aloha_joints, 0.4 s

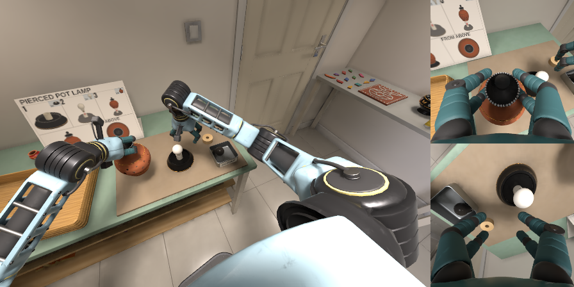R joints 51 26 -41 90 -141 109 166, 559 -196 165, 18 -11 -98, 65 76 4, 51, tips 19 -33 131, 19 34 131, -19 33 131, -19 -33 131. L joints 47 27 -50 108 -149 69 -59, 585 23 230, 68 -38 -62, -48 -88 0, 32, tips 19 24 131, 19 -24 131, -19 -28 132, -19 28 132. Torso joints 710. Base. Camera 121 -43 628, 55 -37 -75, -55 -83 0
[0.829, 0.469, -0.880, 1.885, -2.608, 1.210, -1.033, 0.29, 0.019, 0.024, 0.131, 0.019, -0.024, 0.131, -0.019, -0.028, 0.132, -0.019, 0.028, 0.132, 0.898, 0.452, -0.723, 1.563, -2.453, 1.904, 2.903, 0.45, 0.019, -0.033, 0.131, 0.019, 0.034, 0.131, -0.019, 0.033, 0.131, -0.019, -0.033, 0.131, 0.710, 0.000, 0.000, 0.000]

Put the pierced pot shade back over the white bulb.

[1.009, 0.205, -0.949, 1.679, -2.550, 1.248, -1.098, 0.29, 0.019, 0.024, 0.131, 0.019, -0.024, 0.131, -0.019, 0.013, 0.114, -0.019, -0.013, 0.113, 0.764, 0.751, -0.720, 1.917, -2.506, 1.774, 2.745, 0.45, 0.019, -0.033, 0.131, 0.019, 0.034, 0.131, -0.019, 0.034, 0.131, -0.019, -0.032, 0.131, 0.711, 0.000, 0.000, 0.000]
